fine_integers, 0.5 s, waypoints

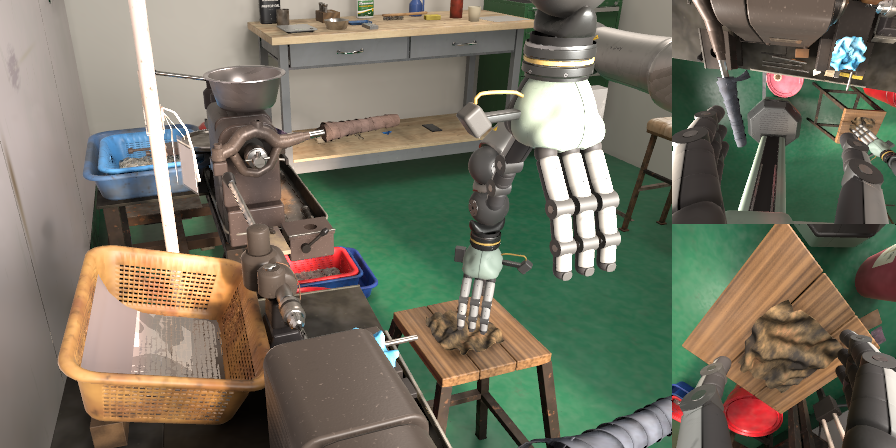R 221 -555 628, 0 0 -100, 64 77 0, 124, tips 0 -72 145, 23 70 147, 0 70 147, -23 70 147. L 481 -64 1081, 0 0 -100, 0 -100 0, 126, tips 0 76 145, 23 -74 147, 0 -74 147, -23 -74 147. Camera 832 394 1342, -27 -86 -43, -95 31 -2
22058,-55464,62782,10702,29514,-7,12446,0,-7229,14520,2303,7019,14688,0,6987,14669,-2303,6980,14677,48069,-6362,108093,-31395,13,25,12610,0,7575,14485,2303,-7408,14653,0,-7408,14653,-2303,-7408,14653

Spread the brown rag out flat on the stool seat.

23650,-57254,58973,9736,29837,219,12441,0,-7236,14519,2303,6990,14659,0,7026,14657,-2303,6984,14636,48112,-6390,108072,-31401,12,19,12610,0,7575,14485,2303,-7408,14653,0,-7408,14653,-2303,-7408,14653
